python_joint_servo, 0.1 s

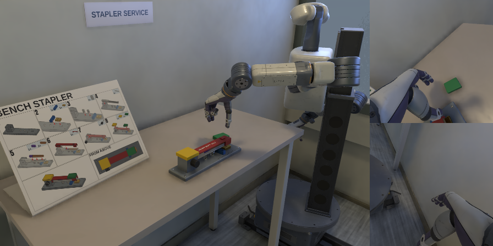R joints -56 -2 38 110 75 -50 -79, 101 -380 462, 0 0 -100, 97 26 0, 96, tips 15 -12 123, 21 106 124, 4 106 125, -13 107 122, -28 104 102. L joints 59 126 -64 107 134 -59 -49, 303 562 899, 0 0 -100, -91 41 0, 69, tips 15 -5 124, 24 -89 126, 7 -89 125, -10 -40 66, -21 -39 60. Torso joints 510. Base. Camera -40 1607 1339, 39 -84 -38, -91 -42 0
right.servo_j([-0.978, -0.026, 0.672, 1.926, 1.303, -0.871, -1.371])
right.gripper.move(0.096)
right.move_thumb(0.015, -0.012, 0.123)
right.move_index(0.021, 0.106, 0.124)
right.move_middle(0.004, 0.106, 0.125)
right.move_ring(-0.013, 0.107, 0.122)
right.move_little(-0.028, 0.104, 0.102)
left.servo_j([1.033, 2.207, -1.114, 1.860, 2.342, -1.028, -0.858])
left.gripper.move(0.069)
left.move_thumb(0.015, -0.005, 0.124)
left.move_index(0.024, -0.089, 0.126)
left.move_middle(0.007, -0.089, 0.125)
left.move_ring(-0.010, -0.040, 0.066)
left.move_little(-0.021, -0.039, 0.060)
torso.move(0.510)
base.move(0.000, 0.000, 0.000)

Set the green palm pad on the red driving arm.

right.servo_j([-0.977, -0.026, 0.671, 1.923, 1.303, -0.870, -1.374])
left.servo_j([1.035, 2.213, -1.139, 1.985, 2.326, -0.960, -0.850])
left.move_middle(0.006, -0.090, 0.126)
left.move_ring(-0.010, -0.041, 0.066)
